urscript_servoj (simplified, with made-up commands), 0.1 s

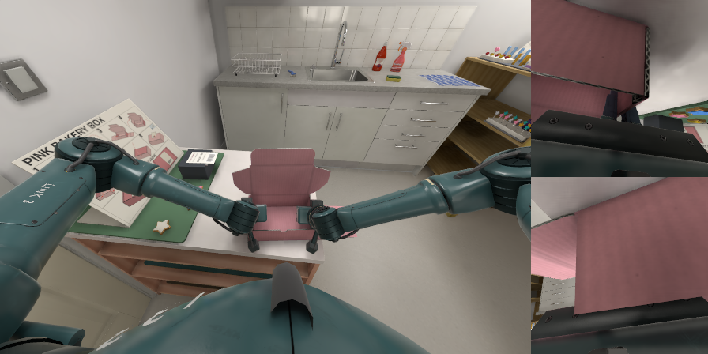R joints 87 27 -128 111 -159 64 -66, 491 -108 26, 69 3 -72, -5 100 0, 2. L joints 82 27 -117 114 -150 78 -66, 460 97 36, 62 8 -78, -13 99 0, 8. Torso joints 402. Base. Head 6 43. Camera 109 8 534, 72 7 -69, 10 -100 0
right: servoj([1.5268, 0.4722, -2.2315, 1.9380, -2.7695, 1.1252, -1.1457])
right: rq_move(251)
left: servoj([1.4235, 0.4685, -2.0371, 1.9902, -2.6145, 1.3555, -1.1588])
left: rq_move(236)
set_torso([0.402])
set_base([0.000, 0.000, 0.0000])
set_head([0.0997, 0.7579])

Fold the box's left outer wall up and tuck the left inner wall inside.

right: servoj([1.5108, 0.4642, -2.2374, 1.9286, -2.8097, 1.1388, -1.1292])
right: rq_move(254)
left: servoj([1.3954, 0.4622, -2.0519, 1.9572, -2.6384, 1.3283, -1.1485])
left: rq_move(239)
set_torso([0.400])
